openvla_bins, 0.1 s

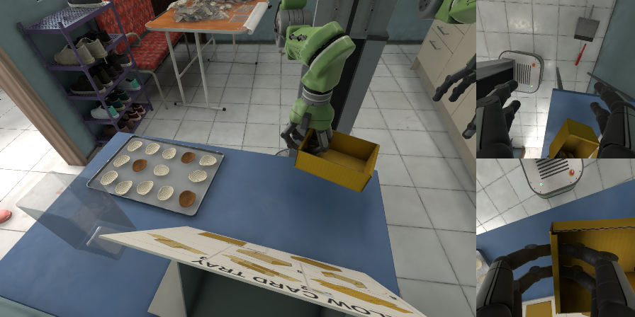R 172 -26 616, 4 68 73, 85 36 -38, 2, tips 18 -9 129, 18 9 130, -18 9 129, -18 -9 130. L 499 -102 526, 4 69 72, -11 72 -68, 120, tips 19 68 146, 18 -68 147, -18 -68 147, -18 68 146. Base. Camera 555, -5 -68 -73

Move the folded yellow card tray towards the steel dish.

128 128 128 128 128 128 0 128 128 128 128 128 128 128 128 128 128 128 128 128 128 128 128 128 128 243 128 128 128 128 128 128 128 128 128 128 128 128 133 116 128
